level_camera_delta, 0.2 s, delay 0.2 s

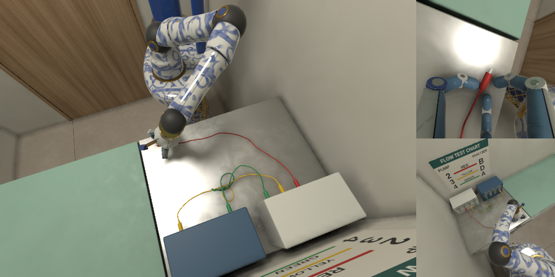R -208 728 325, -35 93 14, -5 -17 98, 28, tips 0 -21 130, 20 12 133, -17 12 130. Base. Camera 731, -4 90 43, 100 4 0

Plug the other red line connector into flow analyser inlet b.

R499503501501500500496t500503503i496497500m502496503
